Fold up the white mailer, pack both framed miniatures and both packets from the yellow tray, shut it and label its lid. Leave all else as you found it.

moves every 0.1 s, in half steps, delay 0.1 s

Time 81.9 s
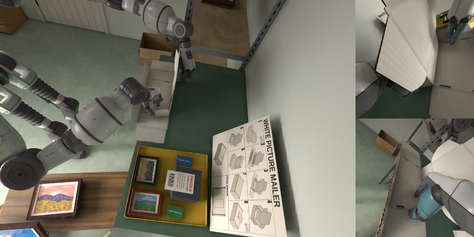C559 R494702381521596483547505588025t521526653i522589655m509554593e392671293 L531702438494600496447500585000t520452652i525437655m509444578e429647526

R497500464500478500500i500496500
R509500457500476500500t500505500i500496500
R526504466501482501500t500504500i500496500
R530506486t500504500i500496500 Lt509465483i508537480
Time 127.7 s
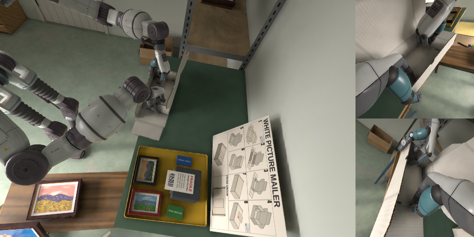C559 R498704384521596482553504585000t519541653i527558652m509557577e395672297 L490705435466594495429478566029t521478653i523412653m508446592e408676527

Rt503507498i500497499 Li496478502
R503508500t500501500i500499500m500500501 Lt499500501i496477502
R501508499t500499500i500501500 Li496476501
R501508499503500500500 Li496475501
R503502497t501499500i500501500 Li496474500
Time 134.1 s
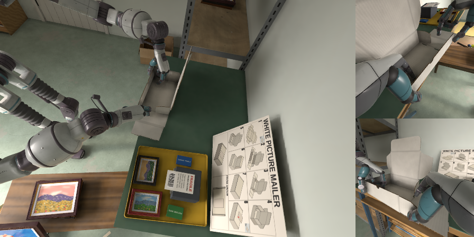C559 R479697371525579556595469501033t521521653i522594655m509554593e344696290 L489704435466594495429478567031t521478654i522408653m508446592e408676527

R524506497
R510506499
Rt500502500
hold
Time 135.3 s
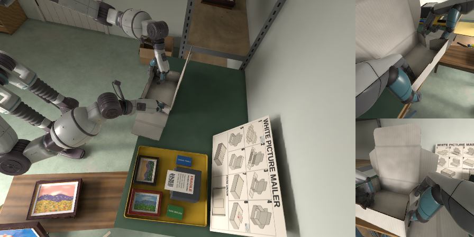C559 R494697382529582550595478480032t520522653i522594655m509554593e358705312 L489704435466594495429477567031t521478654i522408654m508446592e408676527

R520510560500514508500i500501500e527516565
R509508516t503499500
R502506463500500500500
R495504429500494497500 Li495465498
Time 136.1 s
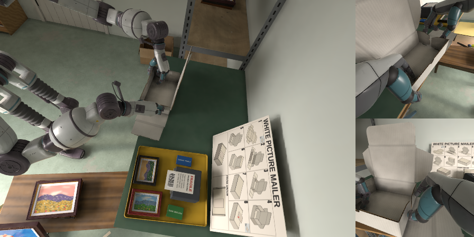C559 R493697377530582549595479477033t522522653i522595655m509554593e357705312 L489704435466594495429478566031t521478654i522408654m508446592e408676527

hold
Ri500499500 Li495465497
R507508499
R492500483490496495500
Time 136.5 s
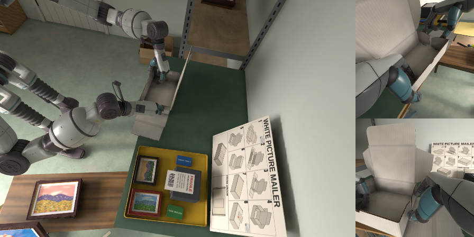C559 R493697377530582549595479477033t522522653i522595655m509554593e357705312 L489704435466594495429478567031t521478654i522408654m508446592e408676527

R475488461478490488500
R461482443470486482500 Li495464497
R457482441468484480500
R456490443468488480500
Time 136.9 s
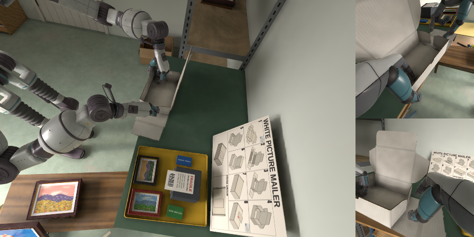C559 R486693369535586537594467488033t522521653i522594655m509554593e352702303 L489704435466594495429478567031t521478654i522408654m508446592e408676527

R454498444470492479500e428470433
R450512445470498476500e410480449
R450520445471500475500e397490467
R451534450473502473500e387502489
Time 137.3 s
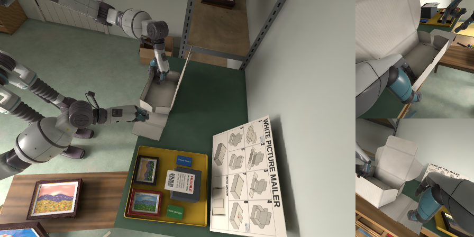C559 R475692357548585520587451501032t522521653i522594655m509554593e337696289 L489704435466594495429478567031t521478654i522408654m508446592e408676527

R455546454476502473500e385510508
R477566472483502478500e409524531
R507578496493502487500e448536550
R538564514497502494500e501536551
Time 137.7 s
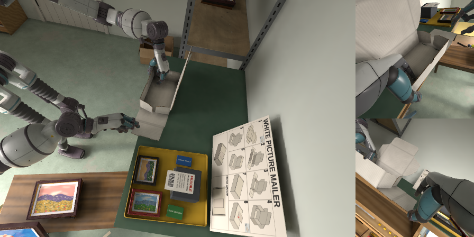C559 R467700349563578508577437509032t522521653i522594655m509554593e316698290 L489704435466594495429478566032t521478654i522407654m508446592e408676527

R557532524
R557498524
R550478519 Li495465498
R533452513 Li495465498
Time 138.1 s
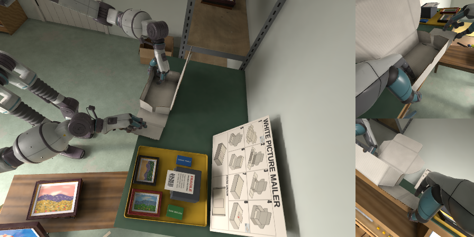C559 R476704353564577506576436509033t522521653i522594655m509554593e321703298 L489704435466594495429478567031t521478654i522408653m508446592e408676527

R521426508501502501500 Li495466498
R515412513501508501500
R517412525501512501500e558512528
R521418543499520501500e572530567
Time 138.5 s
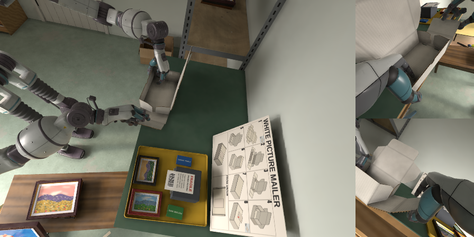C559 R479688356564577505576436506034t522520653i522594655m509554593e330703298 L489704435466594495429478566033t522480654i522407654m508446592e408676527

R526424558499528501500 Lt500498499
R529440573499532501500t500502500
R532452582499532501500t500503500 Lt499498499
R525474586500530503500e576528639 Li496466498
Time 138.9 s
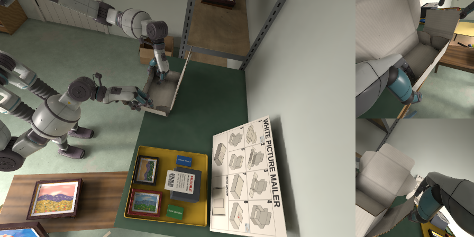C559 R483673367564576493576436491034t521520653i522594655m509554593e346711317 L489704435466594495429478566032t522479653i522407654m508446592e408676528

R516496580498528504500e564508593
R493532561500520506500e521506546
R473560538501510507500t501500501e471512519
R458582528502502511500e440520512
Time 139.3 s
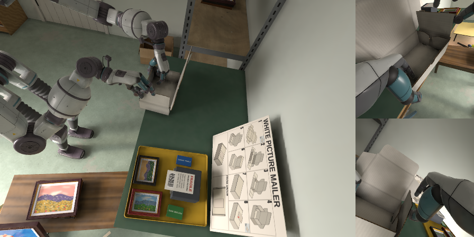C559 R482673381561578483575437479031t521523653i522594655m509554593e357714336 L489704435466594495429478566032t522479653i522408654m508446592e408676528

R463576528501500510500e442516510 Li495466498
R487560536501500507500t501499500e479506503
R517538542e523494493 Lt499499501
R534524534501494513500e551486494
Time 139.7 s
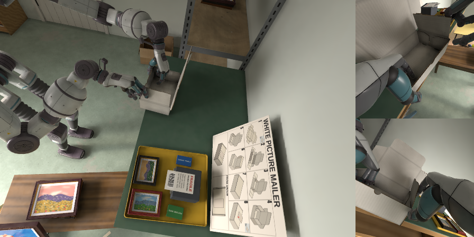C559 R475686387557581484577441478032t522522654i521595655m509554593e347717338 L489704435466594495429478566032t521479653i522407654m508446592e408676527

R536522527502488526500e561484501
R532522523503488536500e580474489
R529522520501490540500e590466486
R528522515498492542500e591462496
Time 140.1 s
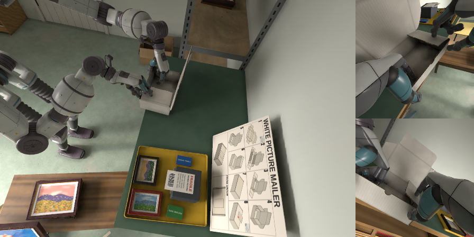C559 R479689392544589487587454482033t522522654i521596655m509554593e359713337 L489704435466594495429478566032t521479654i522407654m508446592e408676528

R525524515497494544500e592458497
R522526512494498544500e589458505
R522528507488502543500
R521530508487504542500
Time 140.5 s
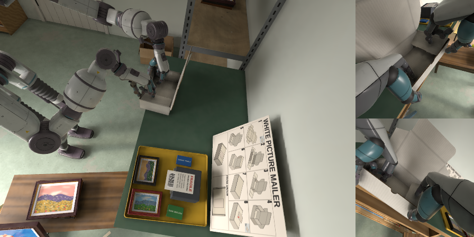C559 R481693395518597485597480485033t522522654i521596654m509554593e377705335 L489704435466594495429478566032t521479654i522407654m508446592e408676528

R520532507488506541500i500498500 Lt500498499
R518534502488506541500
R517536498488506541500
R513530491490506531500
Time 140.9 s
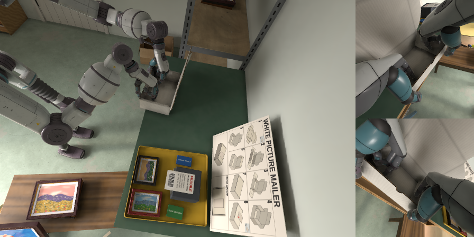C559 R482699395487596475598509481032t522522654i522594654m509554593e391699346 L489704435466594495429478566031t521478653i522407654m508446592e408676528

R508518482492506515500 Lt499499500
R504508478493506504500e485514525
R501506475493506501500e462534565
R500512476493506504500e460532566
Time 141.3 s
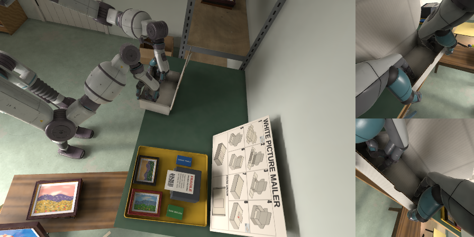C559 R481700392480594471596514477032t522522654i523594655m509554593e390701353 L489704435466594495429478566031t521478653i522407654m508446592e408676528

R498514472490506504500i498500500e476518533
R500514470490506504500e488508505 Lt499500500
R502514476
R503500486500504492500i497499500
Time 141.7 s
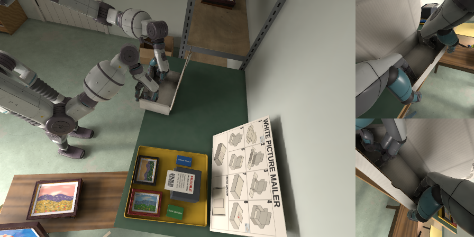C559 R480700389478592468596514475032t522522654i523595655m508554593e387703358 L489704435466594494429478567031t521478653i522406654m508446592e408676528

R502486490505506479500i497499500 Lt500501500
R500480489511506471500i497500500 Li494468497
R501484486515506470500m500501500
R503496489512504478500
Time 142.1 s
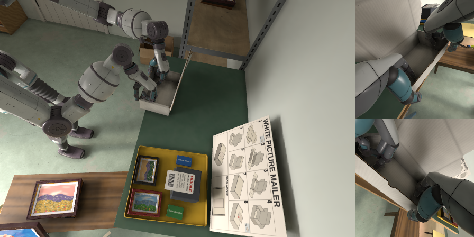C559 R480697388491596473597501475032t522522654i522593655m509554593e383705356 L489704435466594494429478567032t521478653i522406654m508446592e408676527

R506500492506504489500 Lt501500500i494469498
Ri497501500 Li494470498
Ri497502500
Ri497503499
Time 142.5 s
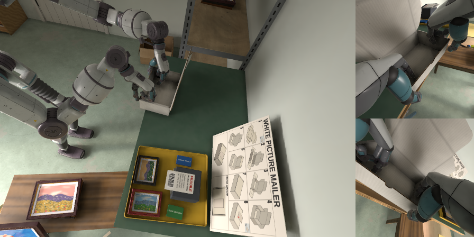C559 R480696388498597478596496474032t522522654i522593655m508555593e378708354 L489704435466594494429478567032t521479653i522406654m508446592e408676527

R507512493 Li494471498
R507518493
R506526495i497503500m500499500
R507530493i497503500
R506534492i497503500 Li494472499
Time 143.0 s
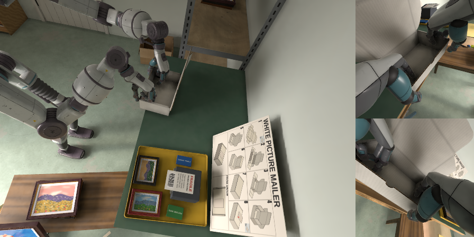C559 R480697388499597477596495474032t522522654i521594654m508555593e377708354 L489704435466594494429478567032t521479653i522406654m508446592e408676527

R506538492500504503500 Li494473499
R506540492i497504500
hold
Li495474499
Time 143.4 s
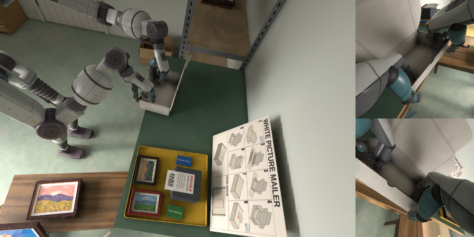C559 R480698388501597476596492473032t522522654i521594654m508555593e376709354 L489704435466594494429478567033t521479653i521405654m508446592e408676527

Ri497504500 Li495475499
hold
R508526490511502500500 L504538502507500505500
R510512488519500491500i497505500m500498500 L506524500500500494500
R510498488523500484500e469512469 L507506499495500488500
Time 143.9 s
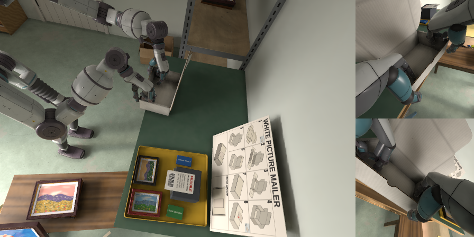C559 R480698388503597477596491474033t522522654i521596655m508555593e375709354 L489704435467594494429480567033t522479653i521405654m508446592e407676528

R509486489525500480500i499499500e478502449 L509490498494500484500
R506484492519500485500i500497500e486498456 L510476496492500483500i497489498
R502490496t499502500i500499500m500501501e491496478 L506464495490500480500i501515501
R503498486504498499500t500504499i501496499m500501499e499492466 L501476483492500485500i503522501
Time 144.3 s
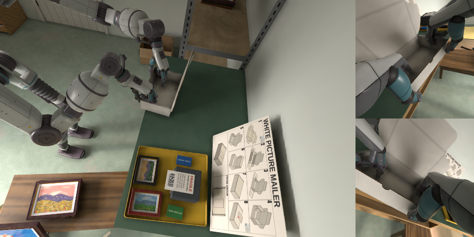C559 R482696387514598490595483473033t522522654i521597655m508553593e371711346 L492702434479597489428493569045t522479653i518381654m508446593e403678531

R507504466t500508498i501493499m500500497e506484435 L501494466497498494500i503520500
R514508447500496500500t500498500i500498500m500501500e502484428 L505506449500496500500
R514508441501494501500e494488443 L507506442500494500500
R512506445501494501500i499503501e489492456 L505504446500494500500i500502500
